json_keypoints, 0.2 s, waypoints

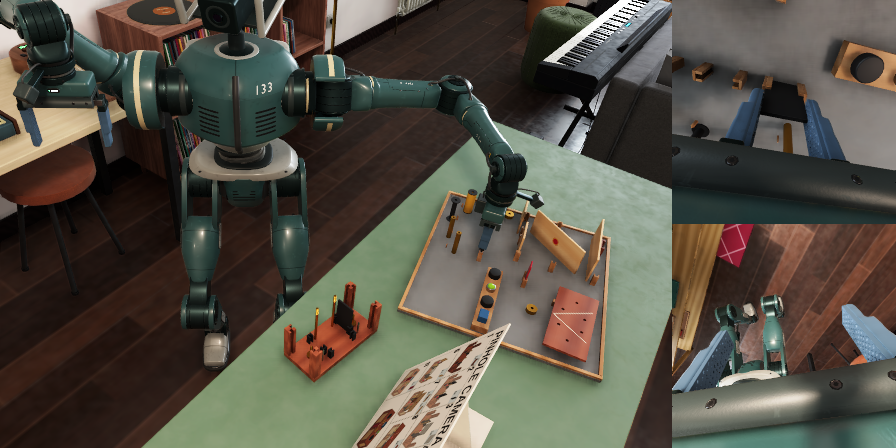R 393 -276 395, 0 0 -100, 0 -100 0, 110. L 315 593 67, -1 0 -100, 88 -47 0, 41. Base. Camera 1298 68 976, -75 12 -65, 10 99 7
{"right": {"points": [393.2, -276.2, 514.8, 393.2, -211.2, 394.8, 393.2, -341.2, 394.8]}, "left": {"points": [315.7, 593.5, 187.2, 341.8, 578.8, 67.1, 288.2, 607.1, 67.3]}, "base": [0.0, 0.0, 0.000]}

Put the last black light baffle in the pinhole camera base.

{"right": {"points": [393.3, -276.2, 515.3, 393.3, -211.2, 395.4, 393.3, -341.2, 395.3]}, "left": {"points": [315.8, 593.4, 210.9, 337.7, 581.1, 90.8, 292.9, 604.8, 90.9]}, "base": [-0.1, 0.0, 0.000]}
